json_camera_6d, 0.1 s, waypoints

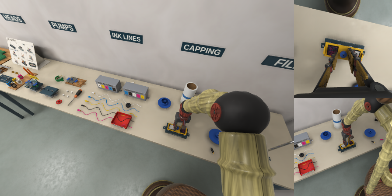R 238 224 919, 0 63 78, -100 -6 5, 35. Base. Camera 934, 0 -62 -78
{"arm": {"position": [0.238, 0.224, 0.919], "rotation": [-0.082, 0.777, -0.624, -0.997, -0.064, 0.052], "gripper": 0.035}, "base": [0.000, 0.000, 0.000]}

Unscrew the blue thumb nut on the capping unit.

{"arm": {"position": [0.238, 0.224, 0.919], "rotation": [-0.076, 0.778, -0.624, -0.997, -0.058, 0.048], "gripper": 0.020}, "base": [0.000, 0.000, 0.000]}
